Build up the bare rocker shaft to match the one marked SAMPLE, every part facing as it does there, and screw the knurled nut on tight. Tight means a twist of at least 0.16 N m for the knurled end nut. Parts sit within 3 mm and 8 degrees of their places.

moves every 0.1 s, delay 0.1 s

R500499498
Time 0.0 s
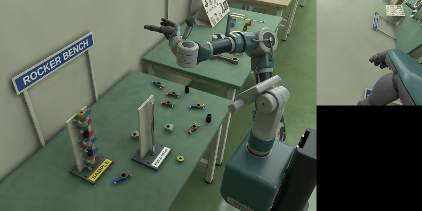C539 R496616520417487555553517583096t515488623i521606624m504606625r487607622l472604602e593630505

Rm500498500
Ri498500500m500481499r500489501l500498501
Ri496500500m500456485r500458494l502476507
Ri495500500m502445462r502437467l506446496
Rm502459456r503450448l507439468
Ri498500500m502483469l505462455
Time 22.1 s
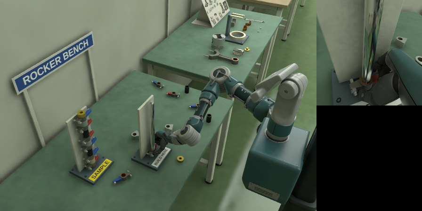C539 R493757494448584486462492592021t515522624i515572625m506545563r490543556l478542551e572693541

R523475507t500498500i500507500m500500502r500499501l500499501
R529479501t500494500i500505500m500499505r500500503e521486511
R530482495t500495500i500502500m500500506r500499505l500499504e515488506
R525477494500496499500i500499500m500500506r500497505l501499503e519485506
R519469498500491499500m500500506r500498506l501499506e531482510
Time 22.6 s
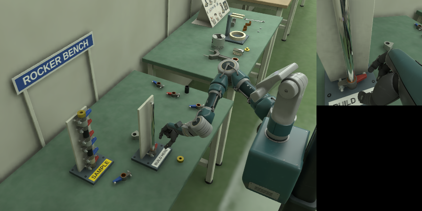C539 R506746494448584485460492591029t515517624i515578626m506544569r490542561l478540554e582686546

R513460504499483499500e551478515
R510454507498476499500r500500502l500499504e568479516
R509450510498471499500r500500502l500500502e574483511
R507449510498470499500m500500501
R505449510498470500500
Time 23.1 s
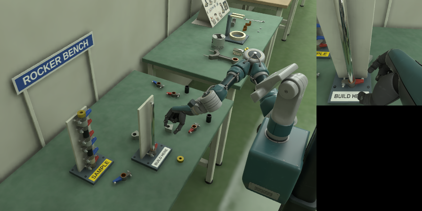C539 R513723498462585464426496567029t515517624i515577626m506544574r490540566l478539559e613676551

R504450510498471500500
R504450510498471499500
R504450510498471499500
R505450509498471499500
R506450508499470498500e487493499
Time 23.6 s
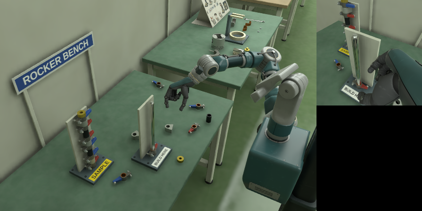C539 R516697503487584447403499522029t515517624i515577625m506544574r490540566l478539559e622675551

R506449507499469498500e477489498
R505450506499470498500e470486496
R505455505499475498500
R506461504500482499500
R505470503500490500500
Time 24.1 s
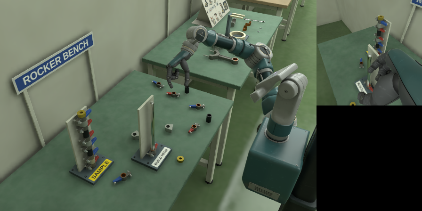C539 R520673507515583446403502476029t515517624i515577625m506544574r490540566l478539559e609668549

R504478502500495500500
R503487501
hold
hold
hold
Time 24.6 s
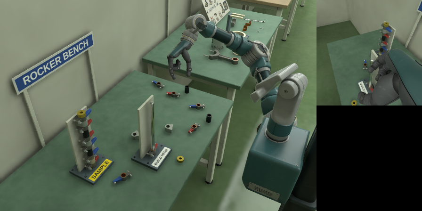C539 R521667509517583447404502472029t515517624i515577626m506544574r490540566l478539559e607666548

hold
hold
R500500499
hold
R500500498
R500500498
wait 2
B504500500
B511500500
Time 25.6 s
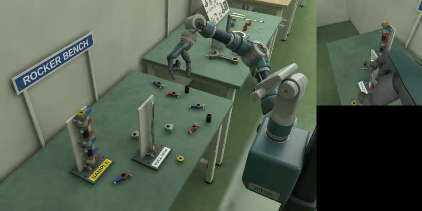C539 R521667509517583447404502472029t515517624i515577626m506544574r490540566l478539559e606666548

B521500500
B530500500
B538499500
B544499500
B549500501
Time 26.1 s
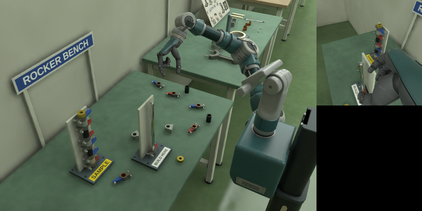C539 R506667517517583447404502472029t515517624i515577626m506544574r490540566l478539559e592666556

B552500500
B554500500
B553500500
B551500501
B547500500
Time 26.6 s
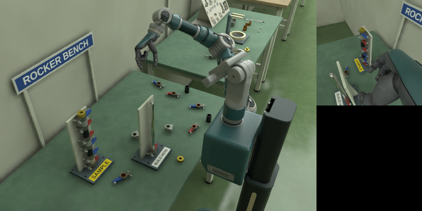C539 R482667531518583447404502472029t515517624i515577626m506544574r490540566l478539559e568666570

B542500500
B535500500
B527500500
B518500500
B509500500
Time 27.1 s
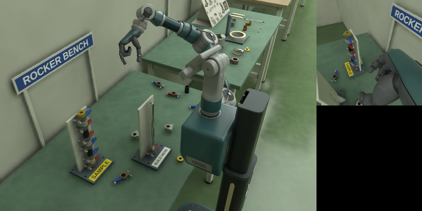C539 R467667540518583447404502472029t515517624i515577625m506544574r490540566l478539559e553666579

hold
hold
hold
hold
hold
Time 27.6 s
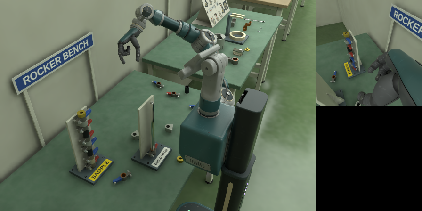C539 R467667540517583447404502472029t515517624i515577626m506544574r490540566l478539559e553666579

hold
hold
R508505496500499500500
R516512493500497500500
R523520490501492499500
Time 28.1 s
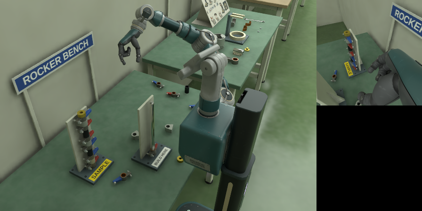C539 R470669539519583447405502470029t515517624i515577626m506544574r490540566l478539559e555668580

R526526488502487499500
R528533486502480499500
R529538486503475499500e504514504
R527543489503472499500e501516504
R525546492503471500500e497515503
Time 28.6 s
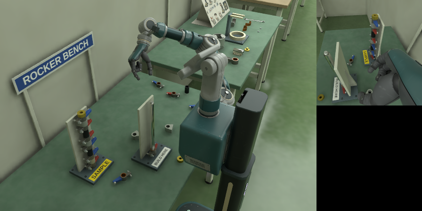C539 R485687533537584461422506438029t515517624i515577626m506544574r490540566l478539559e559675582

R519549496503472500500
R513550501503472500500
R505551506503472501500
R499551511503472501500e475515499
R492549515503472501500e471513497
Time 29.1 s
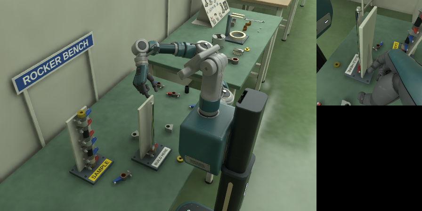C539 R491714536550586489463509408029t515517624i515577626m506544574r490540566l478539559e551684583

R488547518503472502500e467514495
R485545519503472502500e466515493
R484544520503472503500e468516492
R485543520502477503500e473515492
R487542518501484502500
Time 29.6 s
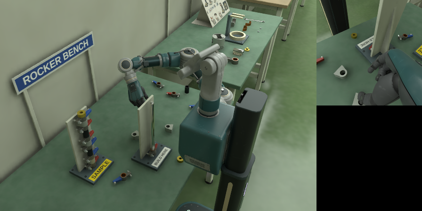C539 R483739548546587516510513401029t515517624i515577625m506544574r490540566l478539559e534692579

R492538515501491501500
R495531511
R500525506
R502518502
R502509500
